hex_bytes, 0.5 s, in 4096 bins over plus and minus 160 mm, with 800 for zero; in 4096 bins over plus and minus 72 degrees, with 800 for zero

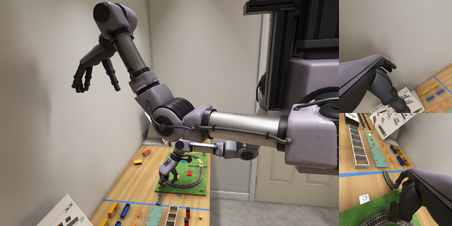R -41 703 961, 0 100 0, -88 0 -48, 20, tips 15 22 108, 23 71 110, 5 43 74, -11 40 66, -27 37 59. L -231 121 686, 0 100 0, 98 0 -20, 96, tips 15 12 123, 26 -105 124, 5 -106 125, -16 -106 122, -40 -102 103. Base. Camera 1606, -2 30 95, 100 5 0

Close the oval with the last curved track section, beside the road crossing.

93BA878787F77FCB30CA1800800800800800800800800800800800800800800800800800800800800800000800800800800800800800800800800800800800800800800800800
